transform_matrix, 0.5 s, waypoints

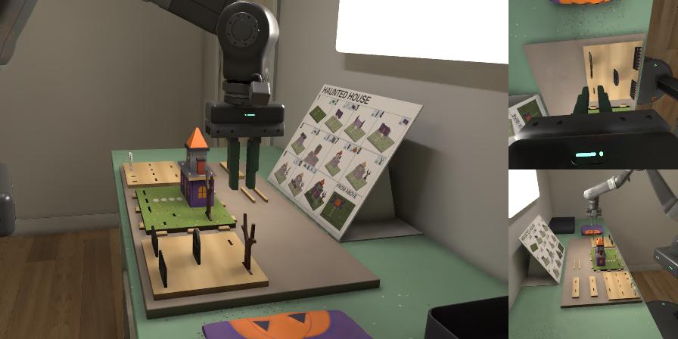R 485 -448 158, 0 0 -100, -99 17 0, 16. Base. Camera 165 -1072 366, 46 85 -26, 88 -47 4
matrix: -0.170 -0.985 0.001 0.485 -0.985 0.170 0.004 -0.448 -0.004 0.000 -1.000 0.158; gripper: 0.016
base: 0.000 0.000 0.000

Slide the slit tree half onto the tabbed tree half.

matrix: -0.170 -0.985 0.000 0.479 -0.985 0.170 0.000 -0.496 0.000 0.000 -1.000 0.124
